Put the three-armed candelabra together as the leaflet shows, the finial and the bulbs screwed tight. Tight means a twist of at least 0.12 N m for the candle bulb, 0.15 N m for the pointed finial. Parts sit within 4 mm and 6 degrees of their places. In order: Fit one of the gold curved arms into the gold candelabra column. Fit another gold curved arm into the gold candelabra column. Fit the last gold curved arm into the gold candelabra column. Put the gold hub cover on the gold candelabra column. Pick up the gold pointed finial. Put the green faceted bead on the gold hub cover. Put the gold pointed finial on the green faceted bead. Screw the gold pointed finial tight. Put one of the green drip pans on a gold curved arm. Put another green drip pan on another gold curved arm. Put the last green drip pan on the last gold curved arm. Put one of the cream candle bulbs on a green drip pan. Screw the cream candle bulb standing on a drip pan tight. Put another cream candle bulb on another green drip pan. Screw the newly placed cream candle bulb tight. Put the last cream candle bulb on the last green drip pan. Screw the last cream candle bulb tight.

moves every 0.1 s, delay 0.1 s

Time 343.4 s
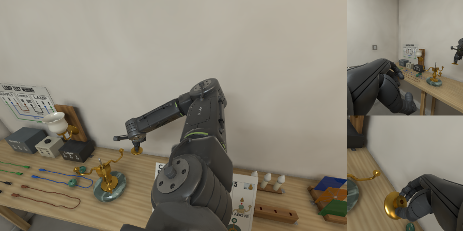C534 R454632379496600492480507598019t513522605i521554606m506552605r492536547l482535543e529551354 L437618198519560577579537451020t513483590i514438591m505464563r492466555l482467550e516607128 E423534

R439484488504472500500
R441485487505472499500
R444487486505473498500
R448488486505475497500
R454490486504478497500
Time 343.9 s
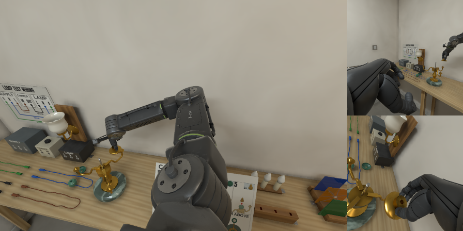C534 R431627374500600497444502583019t513522605i521554606m506552605r492536547l482535543e518558356 L437618198519560577579537451020t513483590i514438591m505464563r492466555l482467550e516607128 E423534

R463491488504482498500
R472493491503486499500
R483495494502491499500t503516496
hold
hold
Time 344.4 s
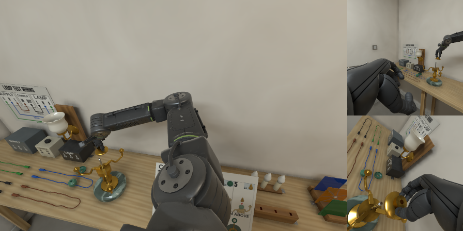C534 R418624371503600502427501568019t513522605i521554606m506552605r492536547l482535543e508562356 L438618198519560577579537451020t513483590i514438591m505464563r492466555l482467550e516607128 E423534

hold
hold
R499502494500500501500e497499500
R497507489501501502500e495500500
R495510486
R495513485
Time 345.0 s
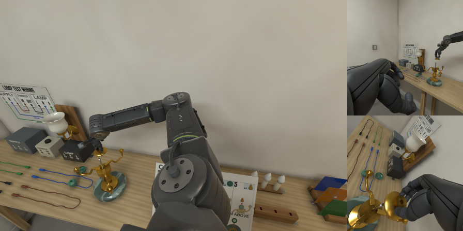C534 R417625370503600502427501568019t514521605i521554606m506552605r492536547l482535543e506563356 L437618198519560577579537451020t513483590i514438591m505464563r492466555l482467550e516607128 E423534

R497512489
R499511493
R500509496
R501508498
R501507499
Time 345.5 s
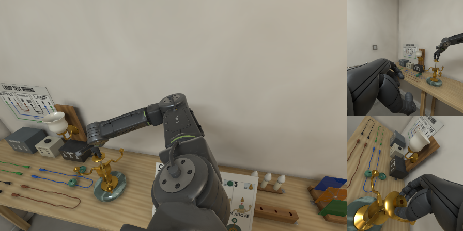C534 R415630366502600503427499569019t514521605i521554606m506552605r492536547l482535543e504564356 L438618198519560577579537451020t513483590i514438591m505464563r492466555l482467550e516607128 E423534

R501506499t501516495
hold
hold
hold
hold
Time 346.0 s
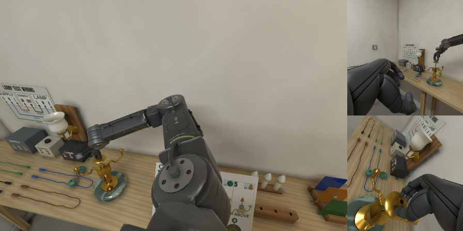C534 R415633366502600503427499569019t514522605i521554606m506552605r492536547l482535543e503565355 L438618198519560577579537451020t513483590i514438591m505464563r492466555l482467550e516607128 E423534

R501499499
hold
R501503499
R501509499
R501517499
R501524498
R501527498
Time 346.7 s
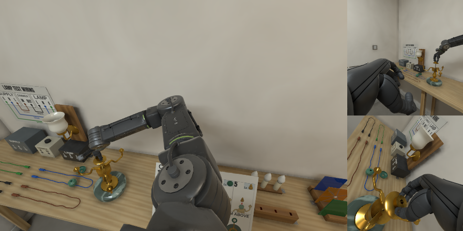C534 R415636366502600503427500569019t514522605i521554606m506552605r492536547l482535543e503566355 L437618198519560577579537451020t513483590i514438591m505464563r492466555l482467550e516607128 E423534

R501527499501500501500
R501523499
R501518499
R501512499
hold
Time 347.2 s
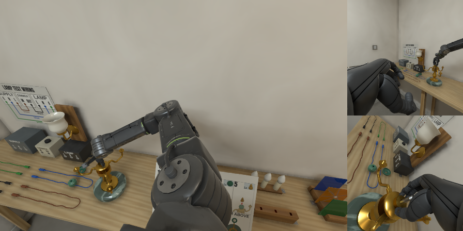C534 R415646366501600503427499569019t513521605i521554606m506552605r492536547l482535543e500570354 L437618198519560577579537451020t513483590i514438591m505464563r492466555l482467550e516607128 E423534

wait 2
R501500499t501512497i498492497m500496498
Rt500504499i499497499m500499499
Rt500499500i500501500m500501500
Rt500499500i500501500m500501500
Rt500498500i500502500m500502500
Rt500498500i500502500m500503500
Rt500495500i500507500m500507500r500499501l500500501
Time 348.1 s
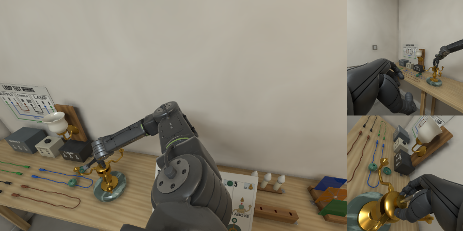C534 R415648366501600504427498569024t513519605i520557606m506554605r492536547l482535543e499571354 L437618198519560577579537451020t513483590i514438591m505464563r492466555l482467550e516607129 E423534

Rt500491500i500511499m500511500l501498502
Rt500494500i500508499r500498505l500499504
Rt500497500r500499504
Rl500500502
Rr500500502l500500501
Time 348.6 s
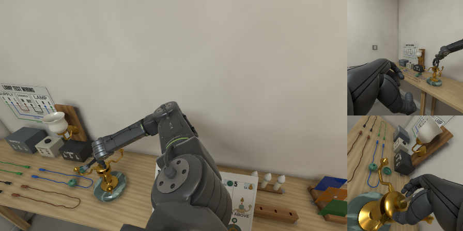C534 R415648366501600504427498569041t513512605i521566605m506566605r492534552l482533547e499571354 L437618198519560577579537451020t513483590i514438591m505464563r492466555l482467550e516607129 E423534

R501498499i499500500l500500501
R501493499r500500502
R501486499l501500501
R501478498r500500503l501499503
R501471498r500500502l500500501
R501467498l500500501
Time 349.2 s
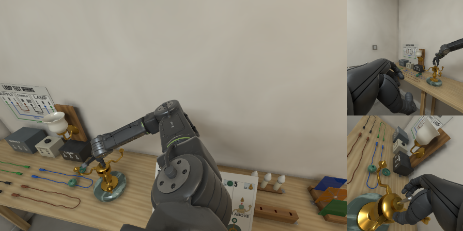C534 R415644366501600504427498569041t513512605i520566605m506566605r492534555l482533549e500570354 L437618198519560577579537451020t513483590i514438591m505464563r492466555l482467550e516607128 E423534

R500465498l500500501
R500469498
R501475499
R501484499
R501492499
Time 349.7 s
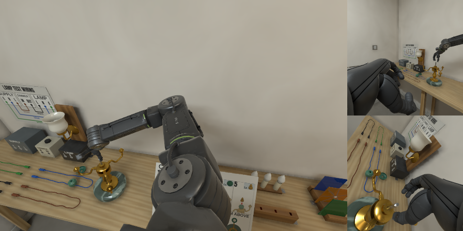C534 R415632365501600504427498569041t513512605i520566605m506566605r492534555l482533550e503566355 L437618198519560577579537451020t513483590i514438591m505464563r492466555l482467550e516607129 E423534

hold
hold
hold
R508496502498503501500t500503500i500499500m500499500
R517493506496507502500t500508499i500497500m500497500r500500499l500500499
R529490511494512504500t500502500i500499500m500499500r500499500l501500500
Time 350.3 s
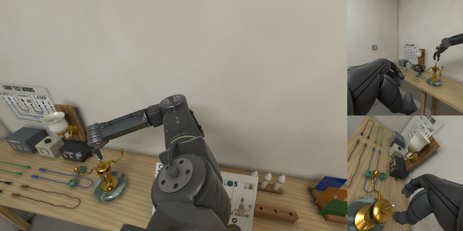C534 R415631365501600503428499569041t513512605i520566605m506566605r492534555l482533550e504565356 L437618198519560577579537451020t513483590i514438591m505464563r492466555l482467550e516607128 E423534

R541489515493517505500i500499500
R553492519491522505500r500500501
R564497523491526505500
R570507523492529504500
R573516523494530502500
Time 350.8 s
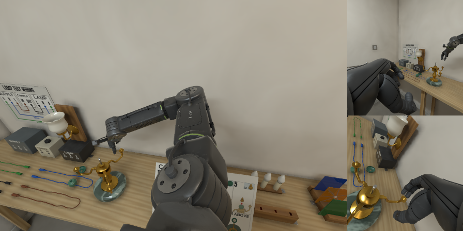C534 R431628372494600494446502584037t513515605i520565605m506565605r492534556l483533550e518558356 L437618198519560577579537451020t513483590i514438591m505464563r492466555l482467550e516607128 E423534

R573526521496531500500
R572532519497530498500
R572533518498531497500e519491495
R573532517498532496500
R574530516498533495500
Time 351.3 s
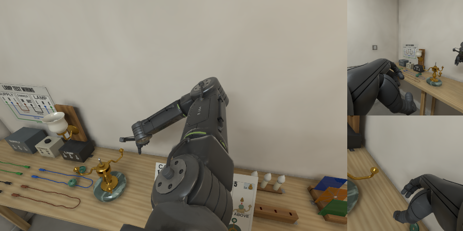C534 R460638381490599491486508599037t513515605i520565605m506565605r492534556l483533550e530550354 L437618198519560577579537451020t513483590i514438591m505464563r492466555l482467550e516607129 E423534

R575528514498534494500
R574528513498534494500
R571528513499533494500
R566529512500530495500
R561531511500528495500
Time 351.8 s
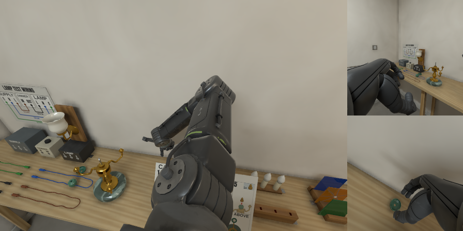C534 R492651388492599492536510593037t513515605i520565605m506565605r492534556l483533550e533548353 L437618198519560577579537451020t513483590i514438591m505464563r492466555l482467550e516607129 E423534

R557532510501526495500
R553533509502524495500
R550533509503522495500
R547532508503521496500
R543531508503519496500
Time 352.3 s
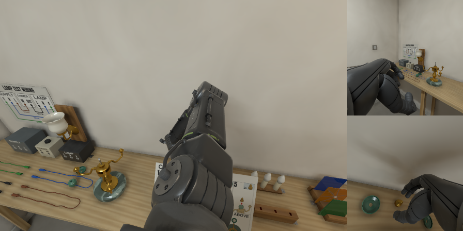C534 R513663392495600495564506576037t513515605i520565605m506565605r492534556l483533550e529553354 L437618198519560577579537451020t513483590i514438591m505464563r492466555l482467550e516607128 E423534

R539529507503517496500
R532524505502514496500
R524518504502511497500
R514510502
hold
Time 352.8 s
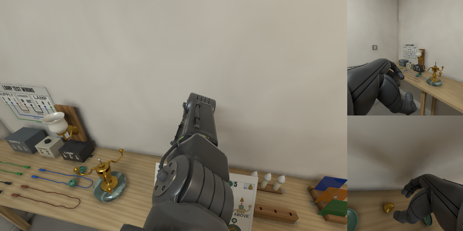C534 R529675396500600499581501559037t513515605i520565605m506565605r492534556l483533550e523562355 L437618198519560577579537451020t513483590i514438591m505464563r492466555l482467550e516607128 E423534

hold
hold
hold
R501506499
R501513499
R502521499
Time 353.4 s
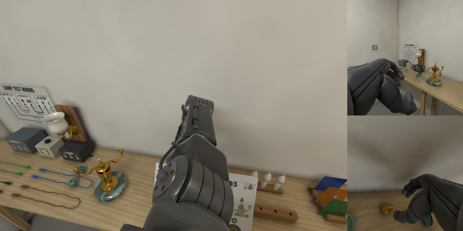C534 R530677396500600500582500557037t513515605i520565605m506565605r492534556l483533550e522564355 L437618198519560577579537451020t513483590i514438591m505464563r492466555l482467550e516607129 E423534

R502526499
R502528499501501500500
R502528499e482529494
R501525499
R499521499
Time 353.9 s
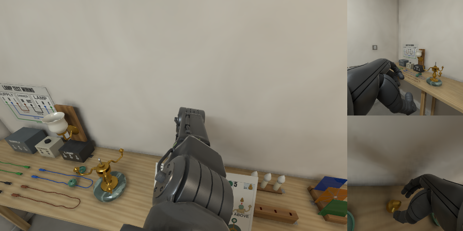C534 R531688396500600500582500557037t513515605i520565605m506565605r492534556l483533550e516574353 L437618198519560577579537451020t513483590i514438591m505464563r492466555l482467550e516607128 E423534

R500517499
R500514499
hold
hold
hold
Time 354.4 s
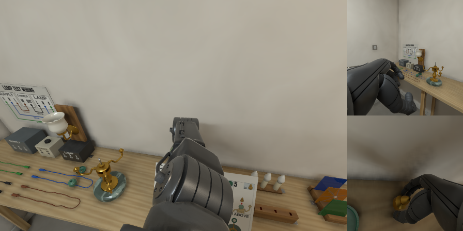C534 R531694396500600500582500557037t513515605i520565605m506565605r492534556l483533550e513582351 L437618198519560577579537451020t513483590i514438591m505464563r492466555l482467550e516607128 E423534

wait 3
Rt500505500i500496500m500496500
hold
Rt500505500i500496500m500496500
Rt500505500i500496500m500496500
Ri500496500m500496500
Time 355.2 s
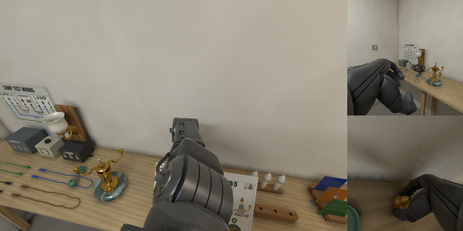C534 R531694396500600500582500557029t513519605i520560605m506561605r492534556l483533550e512583351 L437618198519560577579537451020t513483590i514438591m505464563r492466555l482467550e516607128 E423534

Rt500505500i500496500m500496500
Rt499500500i500496500m500496500
Ri500501500m500496500
R500500499m500496501
Rm500495500
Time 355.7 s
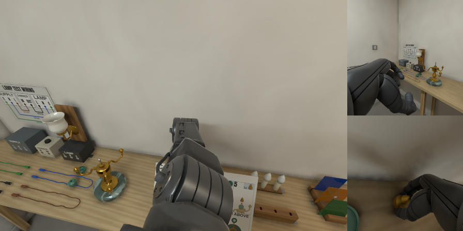C534 R531694396500600500582499557023t512520605i520558605m506555605r492534556l483533550e512583351 L437618198519560577579537451020t513483590i514438591m505464563r492466555l482467550e516607128 E423534

Rt501506498i500497499m500499499r500500499
Rt501514497i500493499m499496498r500500498l500500498
Rt502521494i499490498m499494496r500500497
Ri499490498m499492496l500500498
R500495499t502514496m500493497r500500498l500500498
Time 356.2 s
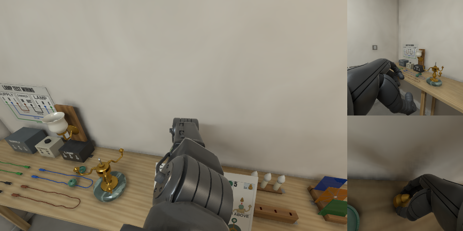C534 R531694396500600500582499557018t512524604i520557605m505553605r492534554l483533549e512583351 L437618198519560577579537451020t513483590i514438591m505464563r492466555l482467550e516607128 E423534

R500487499m500494498r500500498
R500476500r500500498l501500498
R500466499r500500498
R500463499t502515495r500500498l500500498
R500466498t502518494i498489497m500493497r500500498l500500498
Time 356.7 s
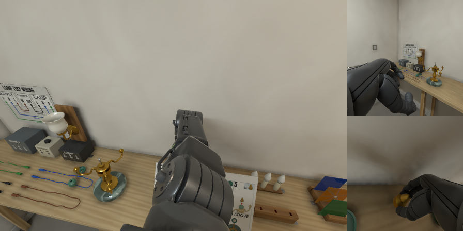C534 R531687396501600501582499557018t512524604i520557605m505552604r492534551l483533546e515576353 L437618198519560577579537451020t513483590i514438591m505464563r492466555l482467550e516607128 E423534

R501475499t502520493i498488496m500492496r500500498
R500485499t502520493i498487496l500501498
Rr499501499
hold
R500499499
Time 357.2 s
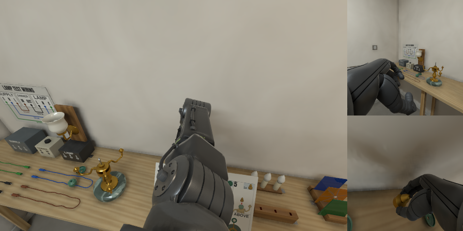C534 R531679396500600500582499557017t512524604i520557605m505552604r492534548l482534543e520567355 L437618198519560577579537451020t513483590i514438591m505464563r492466555l482467550e516607128 E423534

Rm500492497r500501499l500501500
R500498498500499501500
R496493497498497501500
R490486495497493501500
R483475492495488501500
R477466488493483501500
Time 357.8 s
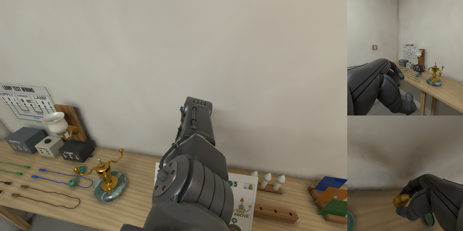C534 R529678395500600499581501559017t512524604i520557605m505552605r492535548l482535543e521565355 L437618198519560577579537451020t513483590i514438591m505464563r492466555l482467550e516607128 E423534

R469456484490478502500
R463448482488474502500
R458442480487471502500
R455438479487469503500e534461485
R452438478487467503500e531467484
